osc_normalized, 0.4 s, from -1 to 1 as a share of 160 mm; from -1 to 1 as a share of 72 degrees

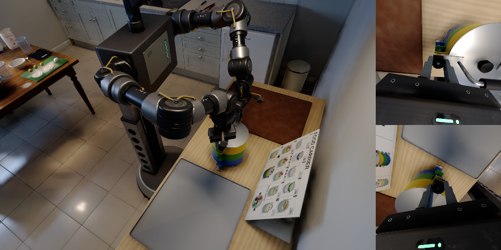R 509 -193 202, 0 0 -100, -84 -55 0, 27. L 535 30 202, 0 0 -100, -24 -97 0, 27. Base. Camera 655 -761 1013, -31 59 -75, 91 40 -7

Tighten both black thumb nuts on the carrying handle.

[-0.004, 0.006, -0.002, 0.000, 0.001, -0.552, 1.00, 0.002, -0.004, -0.001, 0.000, 0.000, -0.619, 1.00, 0.000, 0.000, 0.000]
